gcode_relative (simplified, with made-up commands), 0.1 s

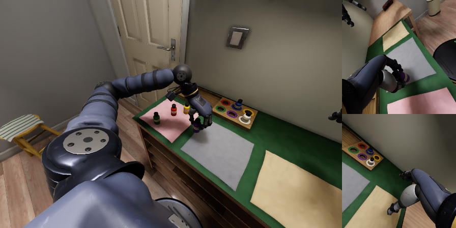R 520 -150 256, 0 0 -100, 100 10 0, 96, tips 15 -12 123, 21 106 124, 4 106 125, -13 107 122, -28 104 102. L 425 182 98, -1 0 -100, -13 99 0, 26, tips 14 -25 124, 24 -65 126, 6 -66 125, -9 -40 59, -21 -40 53. Base. Camera 110 54 489, 52 47 -72, 67 -74 0

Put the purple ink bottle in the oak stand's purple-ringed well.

T2 G91 G1 X22.0 Y-6.7 Z1.3 A0.1 B-0.1 C2.6 S10.7
T2 M100 (thumb) 0.6 -1.1 -0.5
T2 M100 (index) 0.0 0.9 0.0
T2 M100 (little) -0.4 -1.0 -0.9
